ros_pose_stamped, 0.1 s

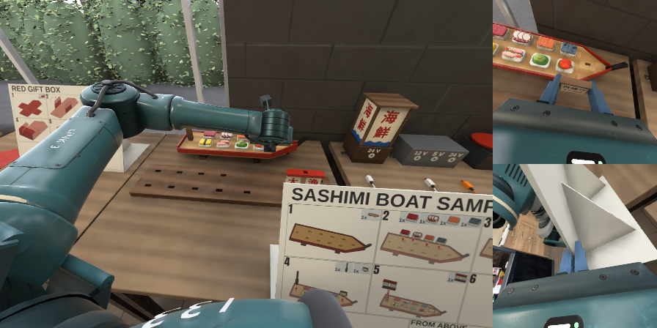R 337 -363 907, -47 77 -44, 83 21 -51, 3. L 609 131 901, 74 19 -64, 25 -97 0, 49. Base. Head 20 40. Camera 110 29 1218, 73 26 -64, 34 -94 0
right_pose: {position: {x: 0.3369, y: -0.3629, z: 0.9068}, orientation: {x: -0.618, y: -0.581, z: -0.111, w: 0.518}}
right_gripper: {position: 0.0028}
left_pose: {position: {x: 0.6088, y: 0.1313, z: 0.9008}, orientation: {x: -0.899, y: -0.112, z: -0.420, w: 0.054}}
left_gripper: {position: 0.0491}
base: {forward: 0.0000, left: 0.0000, turn_left: 0.000}
head: {pan: 0.346, tilt: 0.691}

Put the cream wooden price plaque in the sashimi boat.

right_pose: {position: {x: 0.3367, y: -0.3630, z: 0.9074}, orientation: {x: -0.616, y: -0.580, z: -0.111, w: 0.521}}
right_gripper: {position: 0.0004}
left_pose: {position: {x: 0.6526, y: 0.1216, z: 0.9007}, orientation: {x: -0.898, y: -0.111, z: -0.423, w: 0.052}}
left_gripper: {position: 0.0380}
base: {forward: -0.0001, left: 0.0000, turn_left: 0.000}
head: {pan: 0.345, tilt: 0.690}
